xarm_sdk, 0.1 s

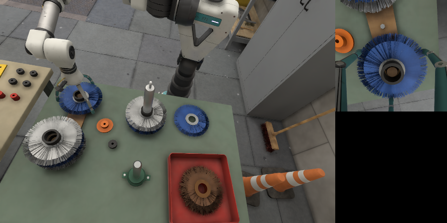R 367 -477 35, 0 0 -100, -56 -83 0, 175, tips 0 -100 196, 89 52 195, -88 51 196. Base. Camera 785 -73 782, -54 3 -84, -22 96 17
arm.set_servo_cartesian([367.4, -476.6, 34.6, 179.9, 0.1, -34.4])
arm.set_gripper_position(850)
arm.move_thumb(0.0, -100.1, 196.2)
arm.move_index(89.4, 52.1, 195.4)
arm.move_middle(-88.4, 51.1, 196.1)
base.move(0.0, 0.0, 0.0)

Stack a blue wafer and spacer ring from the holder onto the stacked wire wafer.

arm.set_servo_cartesian([367.8, -475.8, 50.1, 179.9, 0.0, -34.4])
arm.move_thumb(0.0, -78.6, 202.2)
arm.move_index(57.2, 33.4, 205.0)
arm.move_middle(-58.6, 33.9, 204.9)
base.move(0.1, 0.0, 0.0)
